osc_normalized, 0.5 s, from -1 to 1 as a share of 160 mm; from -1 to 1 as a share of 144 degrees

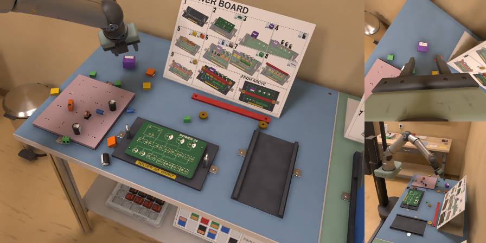R 723 -138 106, 50 13 -86, 57 -80 21, 55. Base. Camera -4 -616 760, 61 22 -76, 40 -91 6

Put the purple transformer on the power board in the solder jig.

[0.261, 0.136, -0.320, 0.046, 0.069, -0.068, -0.01, 0.000, 0.000, 0.000]
